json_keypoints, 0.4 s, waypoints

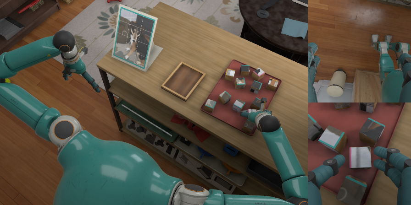R 600 -305 64, 59 25 -77, 38 -92 0, 46, tips 0 -33 145, 12 31 147, -12 31 147. L 306 346 244, 0 0 -100, 0 -100 0, 126, tips 0 75 145, 12 -74 147, -12 -74 147. Base. Camera -129 -275 1191, 44 29 -85, 48 -87 -5
{"right": {"points": [528.7, -334.5, 156.2, 587.2, -273.9, 64.5, 612.7, -335.3, 64.3], "thumb": [0.0, -32.5, 145.4], "index": [11.5, 31.0, 146.6], "middle": [-11.5, 31.0, 146.7]}, "left": {"points": [306.7, 346.7, 363.7, 306.4, 273.2, 244.0, 306.4, 419.3, 243.5], "thumb": [0.0, 75.1, 145.4], "index": [11.5, -74.1, 146.5], "middle": [-11.5, -74.1, 146.5]}, "base": [0.0, 0.0, 0.000]}

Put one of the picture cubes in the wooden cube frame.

{"right": {"points": [529.4, -334.0, 125.4, 588.0, -273.6, 33.7, 613.4, -334.7, 33.5], "thumb": [0.0, -32.9, 145.2], "index": [11.5, 31.3, 146.7], "middle": [-11.5, 31.3, 146.7]}, "left": {"points": [306.7, 346.5, 363.8, 306.4, 273.0, 244.0, 306.3, 419.1, 243.6]}}
